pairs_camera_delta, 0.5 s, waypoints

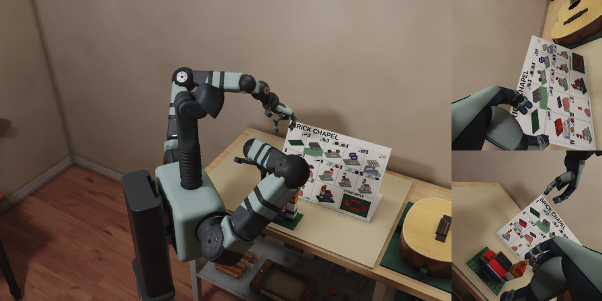R 150 100 1695, 1 79 62, 51 -53 68, 41, tips 13 2 105, 13 75 106, 6 36 62, -8 34 56. L 225 -87 1846, 3 81 58, -96 19 -22, 45, tips 13 -11 104, 20 -68 105, 5 -68 105, -8 -34 55. Base. Camera 1335, -2 -81 -58

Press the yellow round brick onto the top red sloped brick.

done
